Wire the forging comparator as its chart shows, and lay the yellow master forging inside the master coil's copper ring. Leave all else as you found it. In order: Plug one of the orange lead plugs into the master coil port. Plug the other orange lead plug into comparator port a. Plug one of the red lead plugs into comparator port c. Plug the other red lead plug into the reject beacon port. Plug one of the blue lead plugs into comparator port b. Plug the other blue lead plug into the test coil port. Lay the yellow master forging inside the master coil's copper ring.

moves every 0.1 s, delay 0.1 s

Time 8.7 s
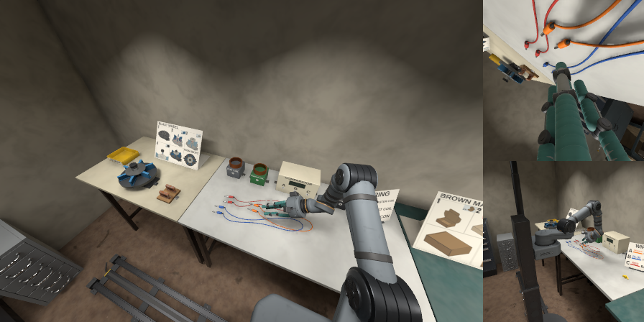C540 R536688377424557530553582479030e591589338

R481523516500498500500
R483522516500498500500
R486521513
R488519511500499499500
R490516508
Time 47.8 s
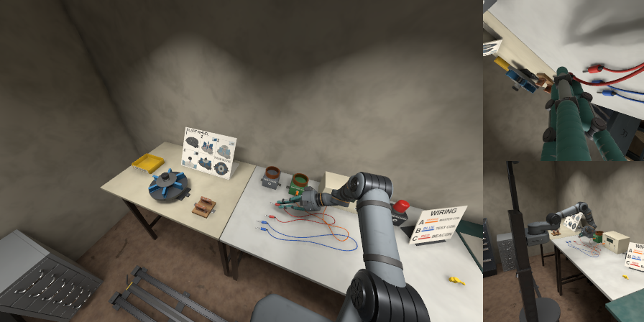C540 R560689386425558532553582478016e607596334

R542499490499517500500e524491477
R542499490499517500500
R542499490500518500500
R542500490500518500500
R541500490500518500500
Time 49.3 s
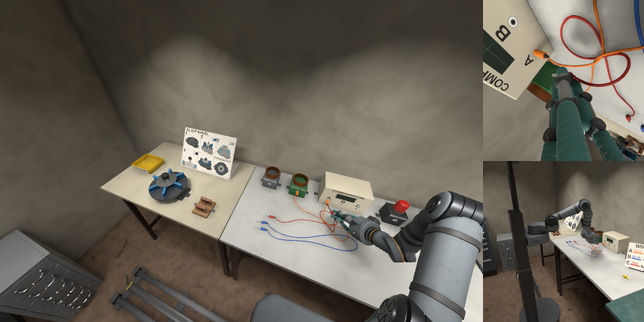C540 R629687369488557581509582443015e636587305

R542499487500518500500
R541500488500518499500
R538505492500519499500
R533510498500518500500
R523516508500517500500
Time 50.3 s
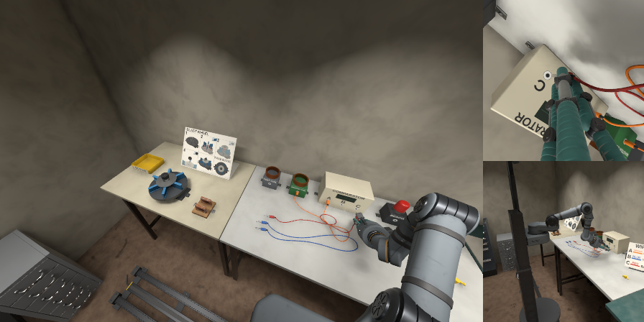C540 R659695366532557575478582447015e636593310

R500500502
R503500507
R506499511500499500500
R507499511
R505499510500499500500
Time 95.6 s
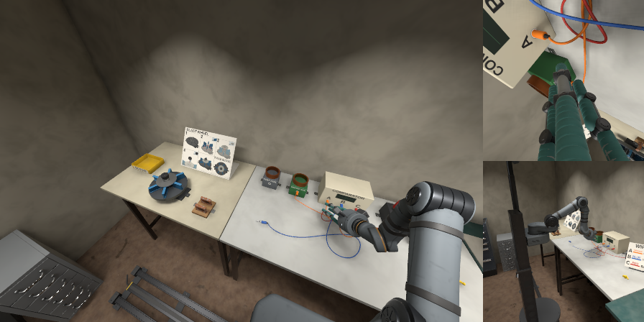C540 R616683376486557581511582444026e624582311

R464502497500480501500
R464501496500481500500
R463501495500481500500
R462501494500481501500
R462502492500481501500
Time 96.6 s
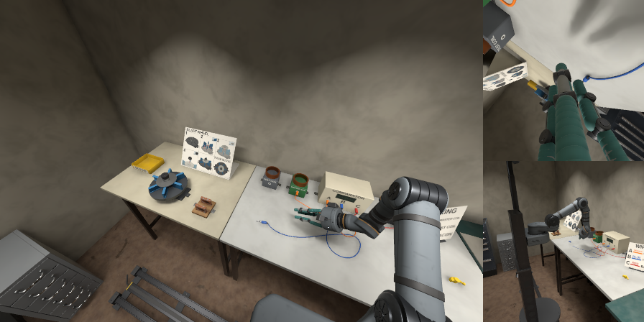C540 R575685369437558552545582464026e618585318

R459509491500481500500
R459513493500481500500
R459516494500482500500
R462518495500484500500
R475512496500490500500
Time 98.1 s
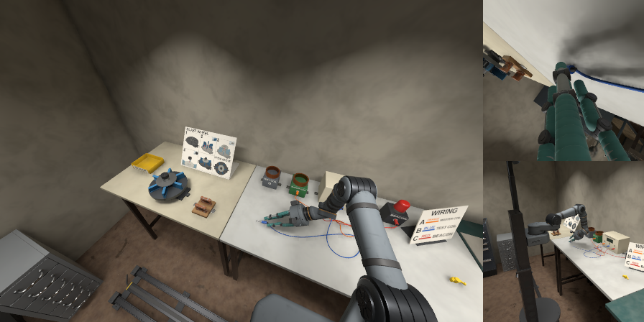C540 R539701368419557516556582489029e597602337

R497507501
hold
hold
R500501500500500500471
hold
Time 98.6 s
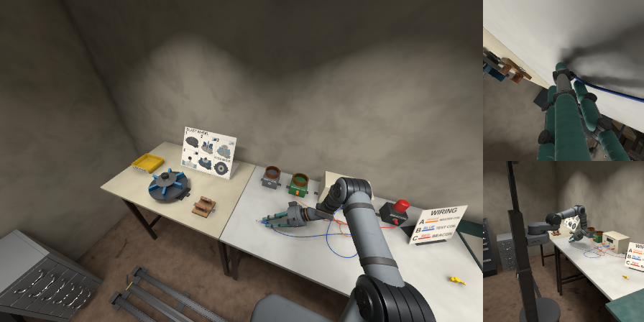C540 R538703368420557517556582489029e595605338

hold
R500501500
hold
hold
hold
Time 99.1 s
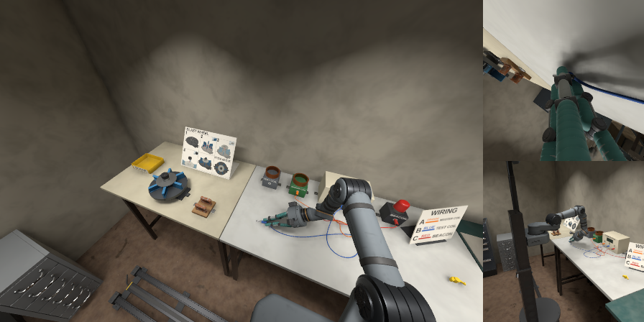C540 R538703368419557517556582489017e596605338

hold
R500482502500505499500
R500465504500511499500
R500465508500515500500
R501476514500517501500e493476487
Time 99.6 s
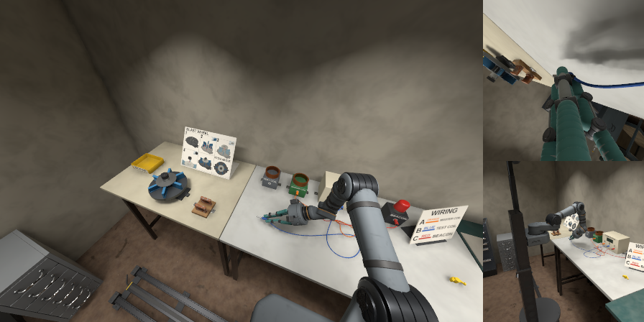C540 R538694370423558526555581483016e595597336

R501487520500518501500e490486490
R502492522500519501500
R502495522500519500500
R502498522500519500500
R502499522500519500500
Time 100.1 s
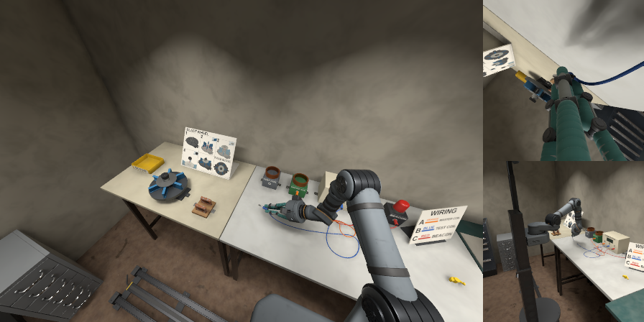C540 R539688379433557548546582467016e589589331

R502500522500519499500
R502500521500519499500
R501499521501519499500
R501499519501519500500
R500499518500519500500
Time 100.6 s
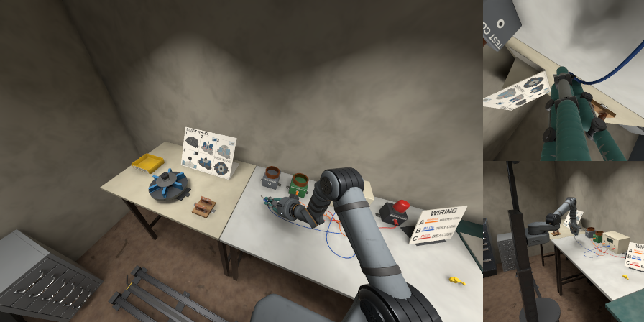C540 R540688392456557569531582452016e576587331

R500499517500520499500
R499499516500520499500
R499499515501519499500
R499499514501519499500
R499500513501520500500
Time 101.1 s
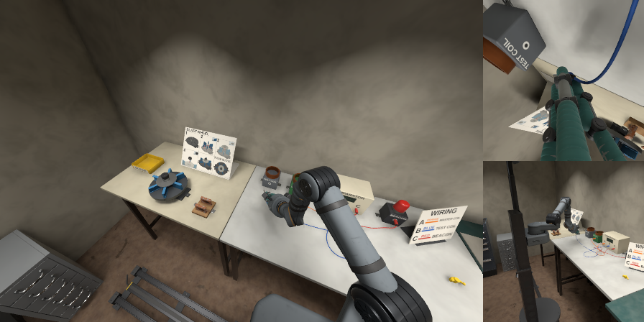C540 R541687400483557580512582444016e560587331

R498500512500520500500
R498501512500519499500
R498501513500519499500
R500504514501520499500
R501507515501519500500
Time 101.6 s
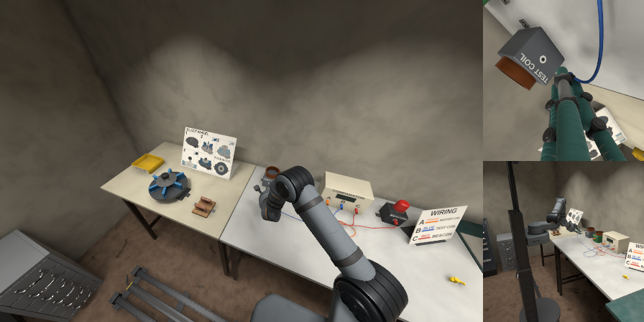C540 R540688406512558581492582443016e543588332

R504514517501517500500
R506518518500515500500
R505513512500509500500
R501505505
hold
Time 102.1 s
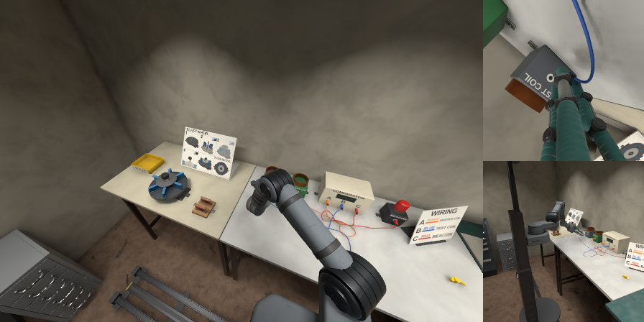C540 R543694413531558575478582447016e532597338

hold
hold
hold
R500500501
R499500501
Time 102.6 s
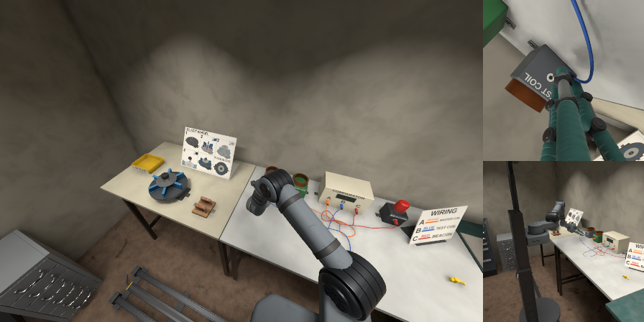C540 R542694414531558576478582447016e532598338

hold
hold
R500500501
hold
R500500501
R501499506
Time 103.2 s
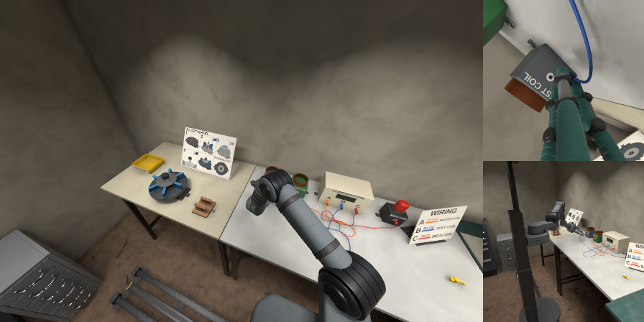C540 R542694414531558576478582447016e532598339

R501498510
R502498510
R502499508
R503499508
R502500506
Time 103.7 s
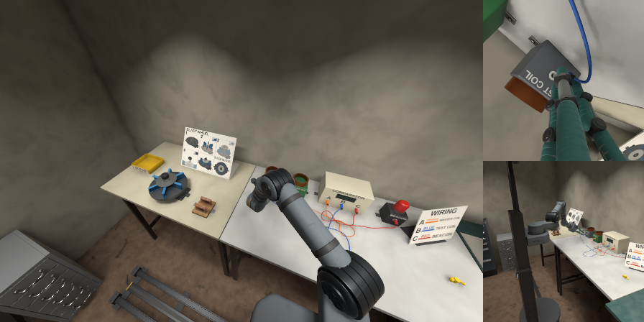C540 R543694418531558576478582447016e533598340

R501500504
hold
hold
R499500500501500500500
hold
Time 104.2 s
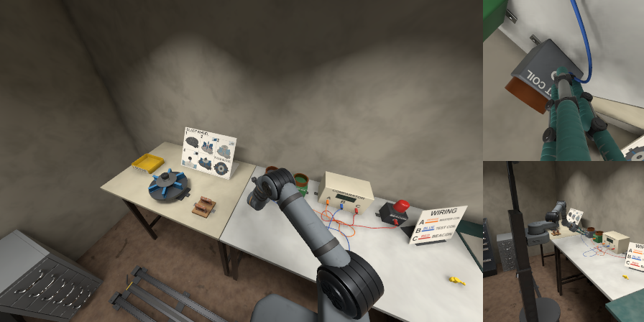C540 R544694420531558575478582447016e534599341

hold
R502499505
R504499509499500499500
R504499511498500496500
R504500512498500492500
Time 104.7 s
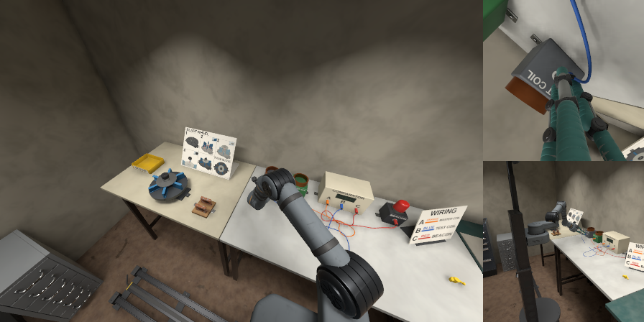C540 R544694421532558575478582447016e534599342

R503500511497500488500
R503500511496500486500
R504500512499499494500
R506500512504499505500
R507499510506499512500
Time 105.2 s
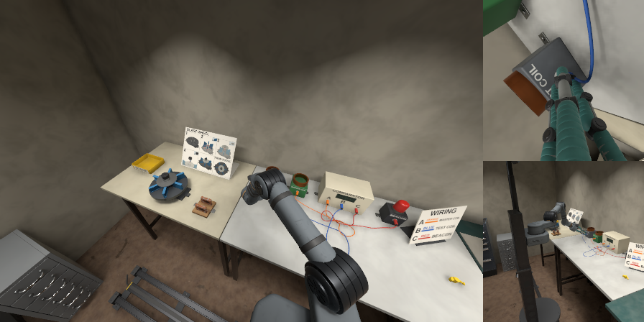C540 R545694425542557571491580441016e529602345

R507499509506500513500
R505499508505501508500
R504499508503501503500
hold
hold
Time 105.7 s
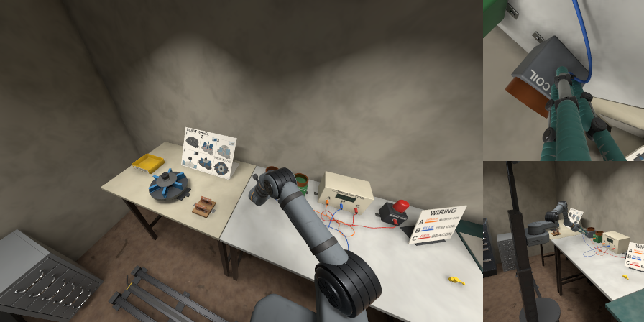C540 R546694426531558575478581446016e536600344

hold
hold
R502499504
R501499500
R501499499
hold
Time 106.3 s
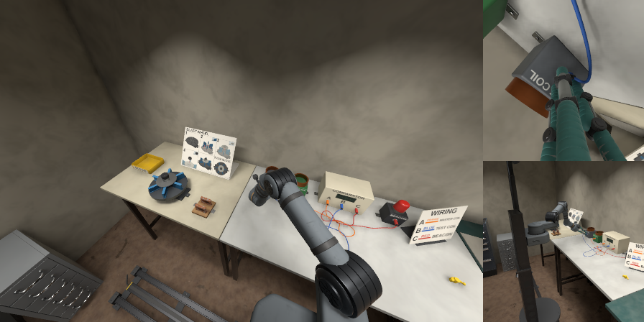C540 R546694425531558575478582447016e536600343

hold
hold
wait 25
R500499499500500500510
hold
hold
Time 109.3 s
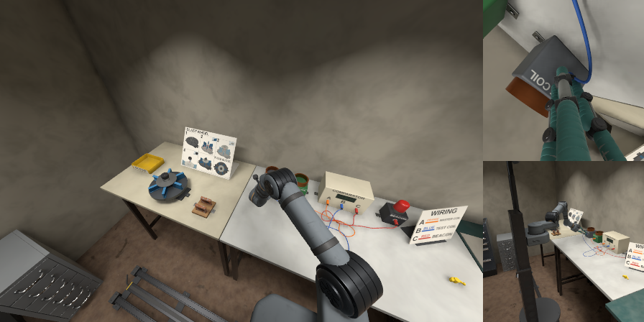C540 R546694425531558576478582447018e536600343

hold
hold
hold
hold
hold
hold
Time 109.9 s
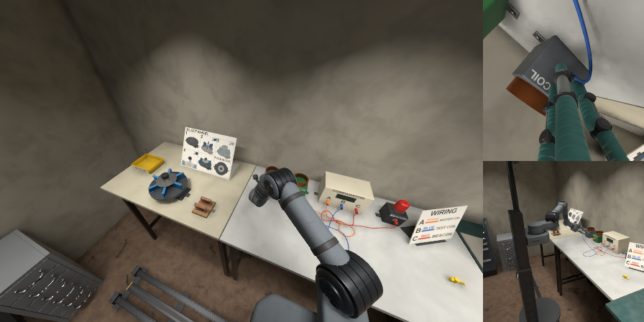C540 R546694425531557576478582447026e536600343

hold
R500500499
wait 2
R499498499500500500518
R496489491
R492477481
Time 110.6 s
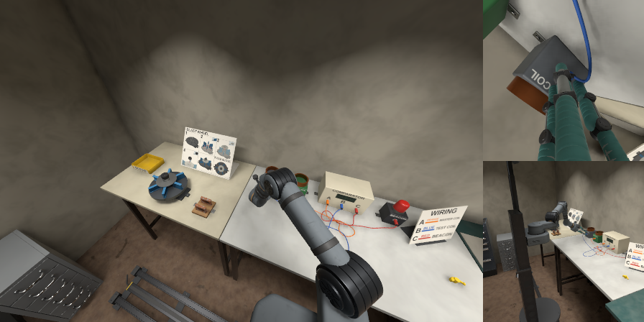C540 R546693424531557576478582447029e536600343

R490466474
R491463472
R497474478501499506500
R505487485502497513500
R515495485500497517500
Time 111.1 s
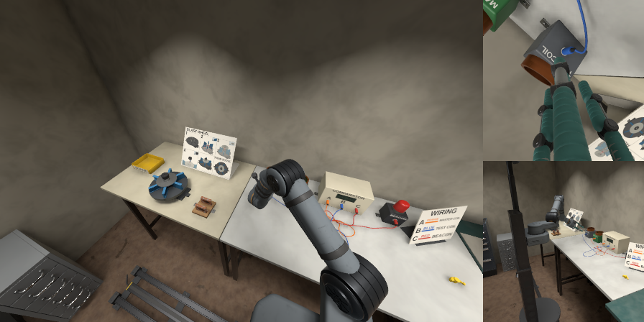C540 R542678412526558577474581448044e536583334

R520497479498498517500
R524499473495499516500
R529500468493500515500
R537501466491502513500
R543502466490504511500
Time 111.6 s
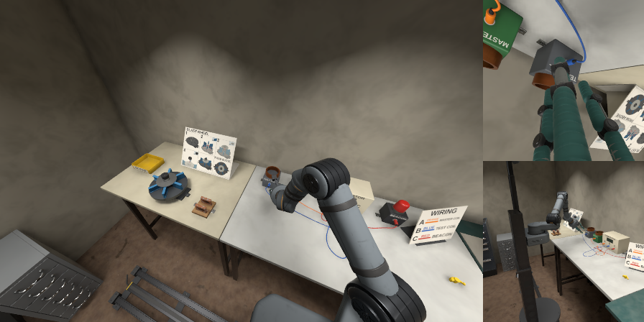C540 R555677399507568573453567442044e557574324

R545502468490505509500
R546502470491505506500
R548502471491505505500
R549502473491506504500
R551501474492507503500
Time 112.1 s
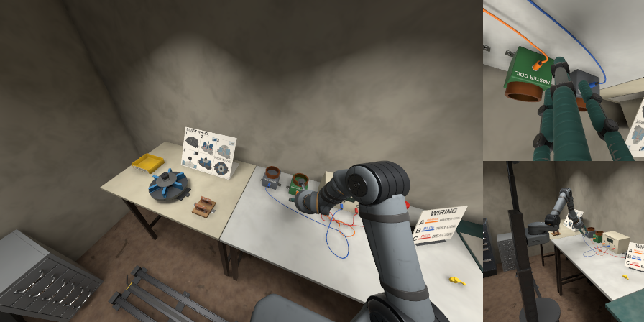C540 R579678383504579561440551438044e579567313

R551501476492507502500
R551500478493507501500
R551500479493508501500
R551500479493508501500
R551500480494508501500
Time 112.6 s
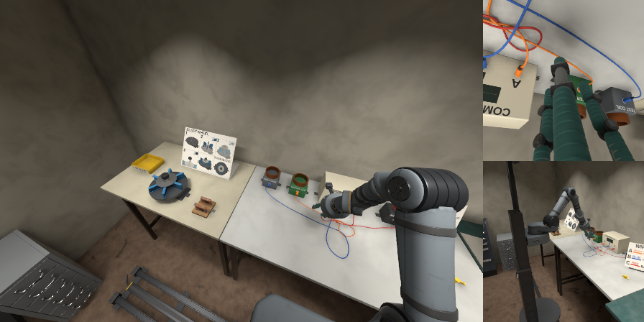C540 R607678370509587549430540441044e596563305

R552501481495508500500
R551501481495507500500
R551501481495507500500
R552501480496508500500
R551501481496508500500
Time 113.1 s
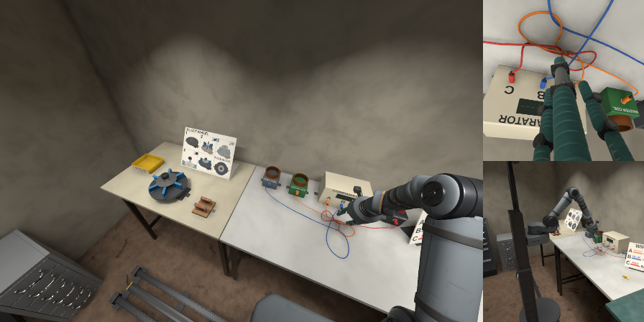C540 R635678360514591539422534447044e610563299

R552501480496508499500
R551502480496508499500
R551503479497509499500
R551503478497509499500
R550503477497509498500
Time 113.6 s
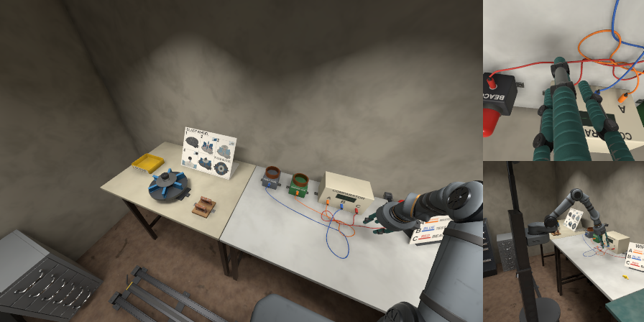C540 R662679349519594530415531458044e623566296

R549504476497508498500
R548505475497509498500
R548505473497509498500
R547505472497509498500
R546506471497509498500e521516489
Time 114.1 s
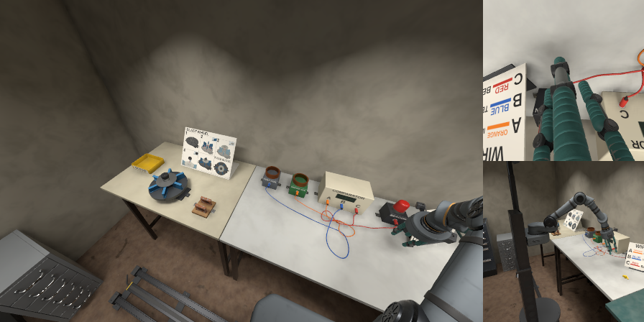C540 R689681336525595521410530470044e636572292

R545507470497510497500e521518489
R544508468497510497500
R543509467497510497500
R542510466497510496500
R541510464497510496500
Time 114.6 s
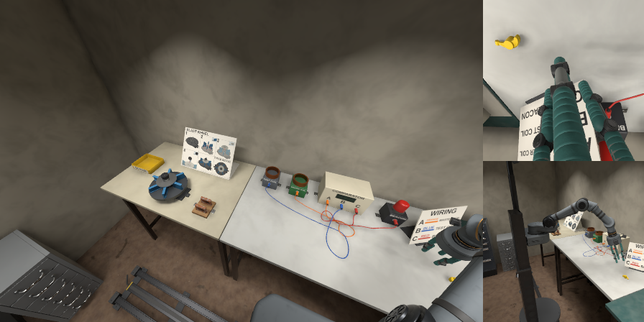C540 R713686319531595511407532485044e647582286

R539510463496511495500
R536510464496510495500
R522507479498506497500
hold
R500499501
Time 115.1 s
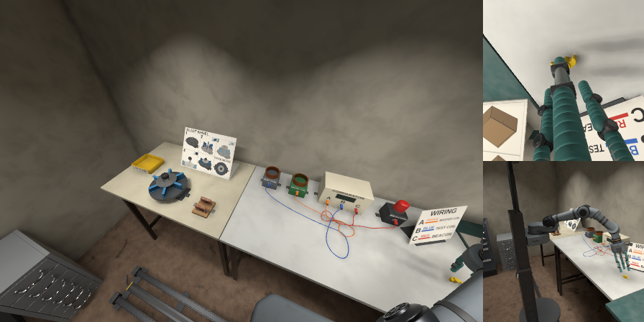C540 R729691303536593501407536498044e655593281

hold
R500500501500500499500
hold
R502505500500499500500
R506514501500497500500
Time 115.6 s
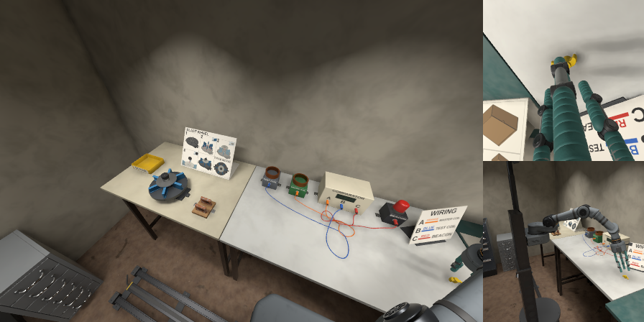C540 R729691303538593501407538498044e655593281

R508521502500496500500
R508522502500495500500
R505520501
R502517500
R500511501
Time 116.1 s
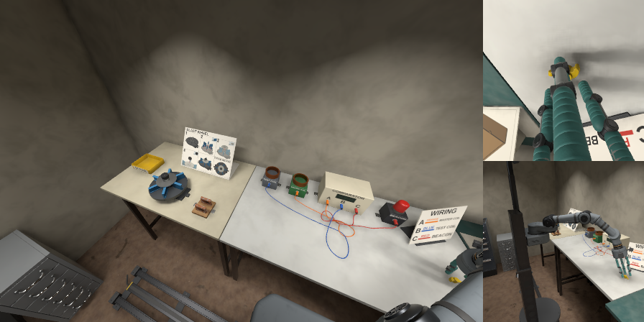C540 R732701304537593503407537492044e658603281

R500505500
hold
hold
R500500500
R500501500500499500460
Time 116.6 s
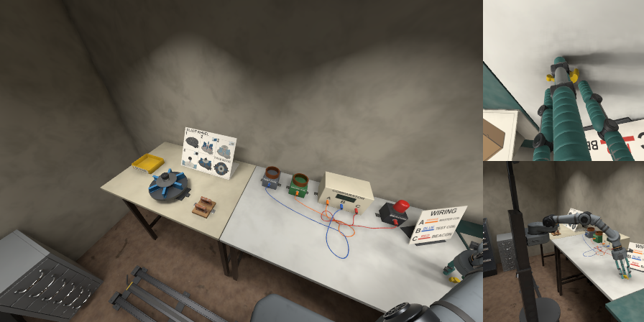C540 R732703304537593503408537492044e658605281

R500502500500499500460
R500502500500500500460
R500501501500501500461
R500501501
R500501500
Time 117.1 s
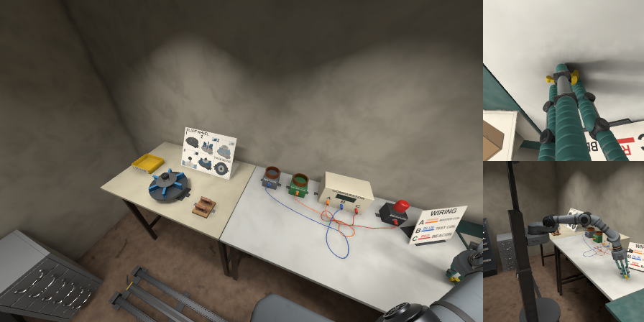C540 R732704304537593503408537492024e658606281

hold
hold
hold
hold
R500478500500497500500
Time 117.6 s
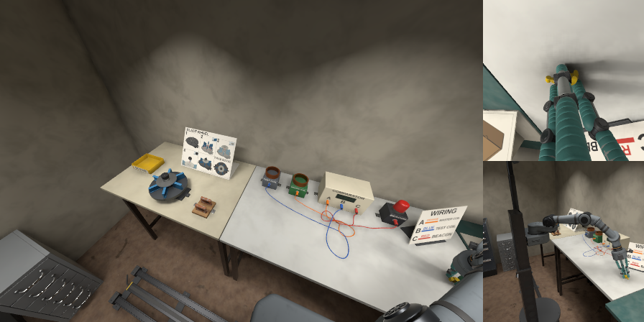C540 R732704304537593503408538492022e658606281

R500455500500495500500
R496444502500494500500
R490448506500493501500
R480456516500492501500e484464497
R469467524500491501500
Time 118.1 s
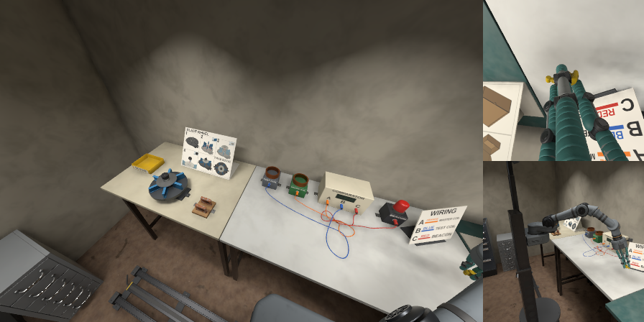C540 R730681306537592507409538482022e655590279

R461480529500491500500
R456489532500491501500
R454495533499492501500
R455497532499492501500
R456497532500492501500
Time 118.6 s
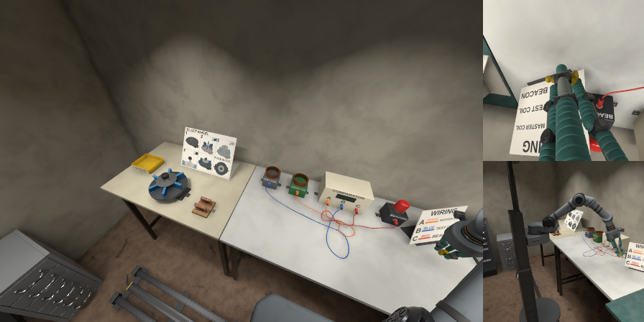C540 R710673320536592512413538469022e642573283

R455497532500492501500
R455497532500492501500
R455497532500493500500
R456497532500493500500
R456497531500492501500
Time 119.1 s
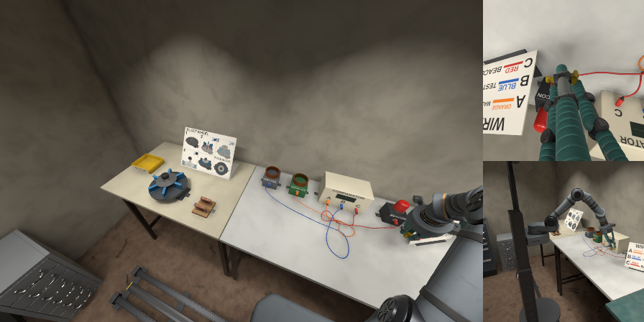C540 R683671338534592518419538456022e629565292

R455497531500492501500
R456497531500492500500e477495514
R455497532499492500500e477497514
R456497531500493501500e477496515
R456497531500493501500e477497516
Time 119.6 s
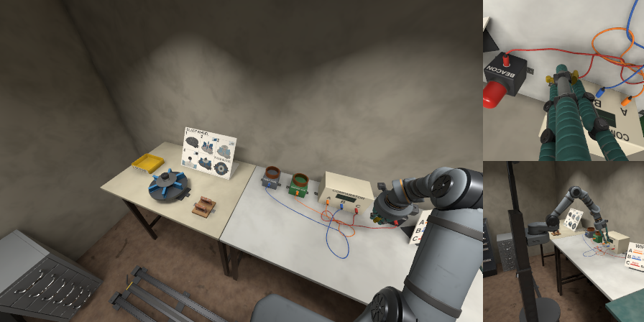C540 R662670354531592522425538445022e616562300

R456498531500492500500
R456497532500492500500
R456497531500492501500
R455497532500492501500
R456497532501492500500
